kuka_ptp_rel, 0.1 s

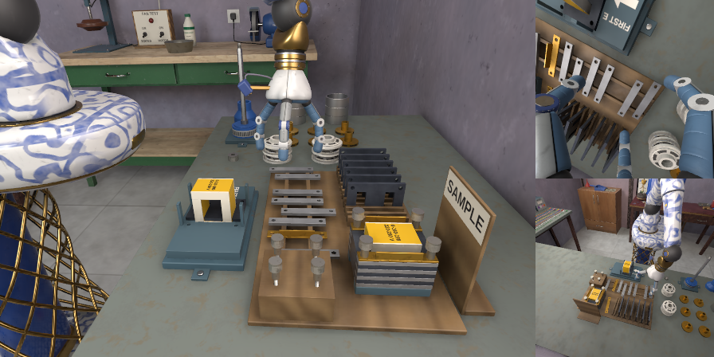R joints -9 44 9 99 -27 45 -50, 517 68 82, -3 -24 -97, 7 97 -24, 121, tips 0 -69 147, 59 34 147, -59 34 147. Torso joints 576. Base. Camera 541 -579 355, -9 88 -47, 100 8 -3

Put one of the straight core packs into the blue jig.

PTP_REL {A1 -0.39, A2 0.32, A3 -0.19, A4 0.10, A5 -0.78, A6 -0.66, A7 -0.24}
GRIP(121.6)
